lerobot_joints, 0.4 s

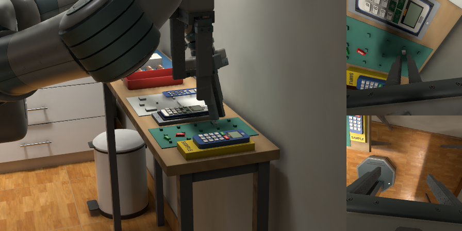R joints 132 67 -100 123 -61 105 -121, 417 -363 254, 0 0 -100, 0 -100 0, 128. L joints 103 25 -108 103 -87 62 17, 623 31 34, 15 -20 -97, 87 50 3, 16. Torso joints 595. Camera 92 -1325 555, 27 90 -34, 95 -30 -3
{"right_j1.pos": 131.8, "right_j2.pos": 67.0, "right_j3.pos": -100.0, "right_j4.pos": 123.2, "right_j5.pos": -60.5, "right_j6.pos": 104.7, "right_j7.pos": -121.4, "right_grip.pos": 100, "left_j1.pos": 102.6, "left_j2.pos": 25.0, "left_j3.pos": -107.7, "left_j4.pos": 102.7, "left_j5.pos": -87.3, "left_j6.pos": 62.1, "left_j7.pos": 16.7, "left_grip.pos": 12, "t1.pos": 594.9}

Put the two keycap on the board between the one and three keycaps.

{"right_j1.pos": 131.7, "right_j2.pos": 67.0, "right_j3.pos": -100.0, "right_j4.pos": 123.2, "right_j5.pos": -60.5, "right_j6.pos": 104.7, "right_j7.pos": -121.4, "right_grip.pos": 100, "left_j1.pos": 101.8, "left_j2.pos": 24.8, "left_j3.pos": -107.8, "left_j4.pos": 101.9, "left_j5.pos": -87.0, "left_j6.pos": 61.6, "left_j7.pos": 13.4, "left_grip.pos": 12, "t1.pos": 595.0}
